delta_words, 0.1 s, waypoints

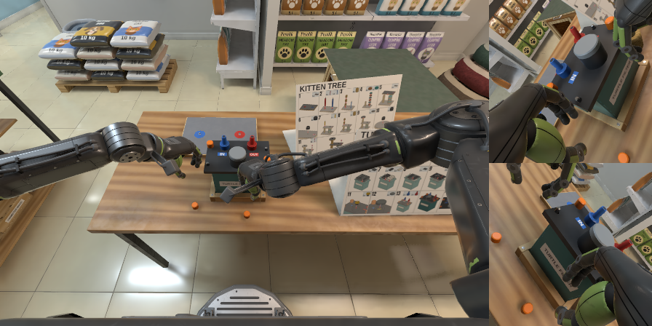R 15 524 309, 1 100 0, -39 1 92, 35, tips 15 22 124, 24 71 126, 6 72 125, -10 40 66, -22 39 59. L -163 494 362, 0 100 1, -57 1 -82, 35, tips 15 -22 124, 24 -72 125, 6 -71 126, -10 -40 66, -22 -39 59. Base. Head 0 52. Camera 680, 0 79 61, 100 0 0

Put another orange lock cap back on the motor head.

R left 7 down 47 near 11 tipaway 0 close 1t501500500m500500500r500500500l500500500 L left 11 down 37 near 27 tipnear 1 open 1t500500500i500500500m500500499r500500500l501500500 B500500500 E500498
